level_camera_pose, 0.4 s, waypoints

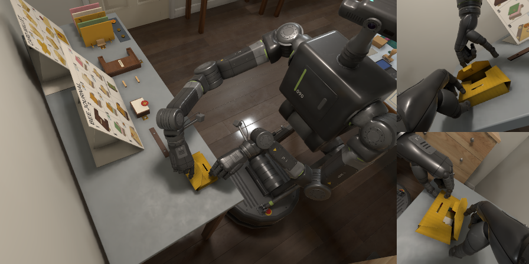R 28 883 414, 0 99 12, 43 11 -90, 57, tips 15 -2 125, 14 96 125, 6 44 74, -10 40 66, -21 39 59. L 141 905 398, -42 88 -22, 68 46 56, 8, tips 15 -30 124, 15 -63 125, 6 -44 75, -10 -40 66, -22 -39 60. Base. Camera 1738, 7 84 54, 100 -9 0
R507721353500599512543511410057t500500500i500500500m500500500r500500500l500500500 L535726349458588478568546556008t500500500i500500500m500500500r500500500l500500500 B500500500

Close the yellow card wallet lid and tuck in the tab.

R511721356500599512543511411058i502500500 L535727349458588478569546556004t500498500i500504500m499500500r499500500
